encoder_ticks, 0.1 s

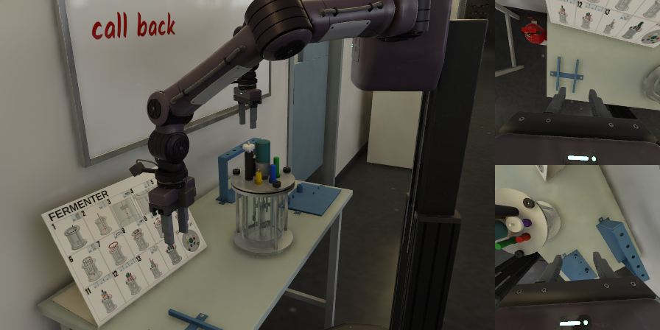R joints 104 48 -121 106 -67 3 -74, 460 -231 350, 0 0 -100, 64 -77 0, 60. L joints 88 43 -124 71 -55 10 -76, 537 349 239, 0 0 -100, -29 -96 0, 44. Torso joints 941. Base. Camera 253 1108 691, 15 -93 -34, -99 -15 -2
3229,2589,671,3250,1282,2088,1209,60,3048,2540,632,2853,1424,2156,1186,44,941,0,0,2048

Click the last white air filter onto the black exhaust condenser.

3240,2630,622,3193,1309,2101,1111,60,3050,2540,632,2855,1422,2157,1186,44,939,0,0,2048
